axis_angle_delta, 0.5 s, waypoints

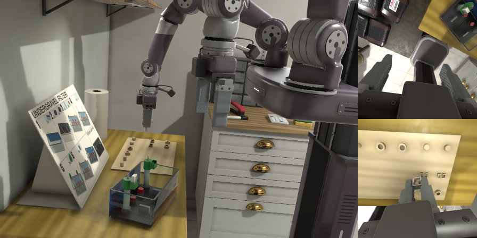R 464 -316 111, 1 -1 -100, 17 -99 1, 17. L 302 300 334, -1 0 -100, 25 -97 0, 94. Base. Camera 398 1010 519, -4 -96 -28, -100 2 9

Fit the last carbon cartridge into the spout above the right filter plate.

right position: -2.3 18.2 5.6; rotation: 0.05 0.02 -1.00 14.2; gripper: 0.0
left position: 0.0 0.1 0.0; rotation: -0.99 -0.10 -0.04 0.1
base: 0.0 0.0 0.0
